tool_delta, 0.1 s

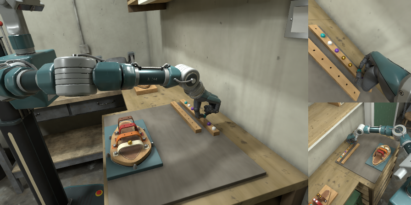R 169 373 642, 2 100 0, 86 -2 51, 2, tips 18 33 107, 19 58 108, 7 44 69, -9 40 61, -21 39 55. Base. Camera 415, -3 41 91, 100 8 0

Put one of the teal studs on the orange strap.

R501487483500500500498t500501499i501496499m500500498r499501499l500501500 B500500500
